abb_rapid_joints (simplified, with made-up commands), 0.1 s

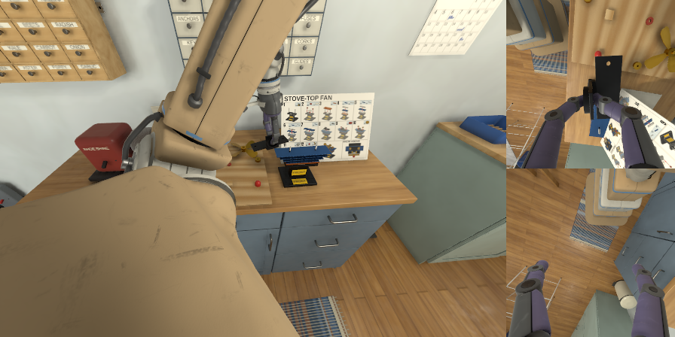R joints 134 26 -94 120 -83 41 94, 295 -182 254, 0 0 -100, 0 100 0, 126, tips 0 -74 146, 0 74 147. L joints 146 -6 109 117 58 37 58, 299 464 232, 12 -6 -99, 16 99 -4, 0, tips 0 9 145, 0 -6 146. Torso joints 539. Base. Head 65 42. Camera 54 77 521, 31 67 -67, 91 -42 0
T_ROB_R: MoveAbsJ [133.8,26.4,-94.2,119.7,-83.5,40.8,94.3], v10, fine, tool0;
T_ROB_R: g_MoveTo 126.1;
T_ROB_R: Set_thumb [0.0,-74.4,146.1];
T_ROB_R: Set_index [0.0,73.7,146.7];
T_ROB_L: MoveAbsJ [145.9,-5.5,109.1,117.3,57.7,37.4,58.2], v10, fine, tool0;
T_ROB_L: g_MoveTo 0.0;
T_ROB_L: Set_thumb [0.0,8.6,145.4];
T_ROB_L: Set_index [0.0,-6.3,145.9];
Set_torso [539.5];
Set_base [0.0,0.0,0.0];
Set_head [65.0,42.1];

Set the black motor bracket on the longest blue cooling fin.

T_ROB_R: MoveAbsJ [133.8,26.5,-94.2,119.7,-83.5,40.9,94.3], v10, fine, tool0;
T_ROB_R: Set_index [0.0,73.6,146.8];
T_ROB_L: MoveAbsJ [144.3,-7.5,118.3,107.3,60.5,39.5,71.4], v400, fine, tool0;
T_ROB_L: g_MoveTo 0.5;
T_ROB_L: Set_thumb [0.0,-15.6,131.1];
T_ROB_L: Set_index [0.0,26.4,123.9];
